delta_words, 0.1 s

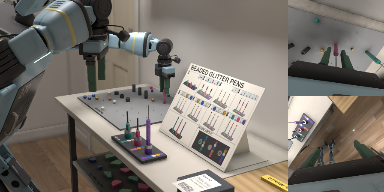R -132 321 1177, 0 100 0, -11 0 -99, 110. L 97 583 1967, 1 100 -1, 48 -1 -88, 32. Base. Camera 1454, 0 30 96, 100 0 0

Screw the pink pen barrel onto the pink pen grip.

R right 0 L right 0 close 21
